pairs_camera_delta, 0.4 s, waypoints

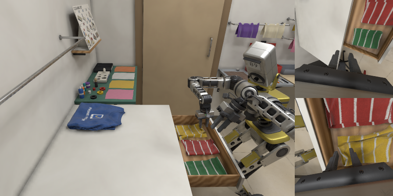R 386 190 1302, 7 88 48, -98 14 -12, 34. L 320 138 874, -51 76 39, 86 44 27, 29. Base. Camera 1526, 2 -88 -48

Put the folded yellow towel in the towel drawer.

R: position x=+10 y=+15 z=+12 rotation rx=-0.4 ry=-6.5 rz=-3.9 | L: position x=+0 y=+0 z=+0 | base forward=+0 left=+0 turn_left=+0.0
